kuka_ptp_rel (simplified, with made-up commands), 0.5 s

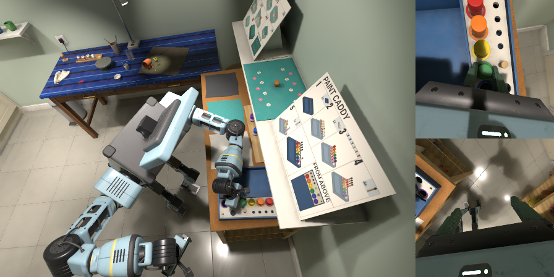R joints 8 131 37 105 126 -84 35, 469 -334 234, 0 0 -100, 0 -100 0, 110. L joints 118 10 -87 91 57 -95 89, 583 7 56, 45 11 -89, 18 -98 -3, 29. Torso joints 305. Base. Camera 672 -261 1127, -35 41 -84, 87 48 -12

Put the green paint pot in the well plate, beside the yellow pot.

R: PTP_REL {A1 0.08, A2 -0.03, A3 0.00, A4 0.08, A5 0.00, A6 -0.02, A7 0.05}
L: PTP_REL {A1 0.18, A2 0.03, A3 0.23, A4 0.24, A5 0.18, A6 -0.30, A7 0.06}
L: GRIP(40.4)
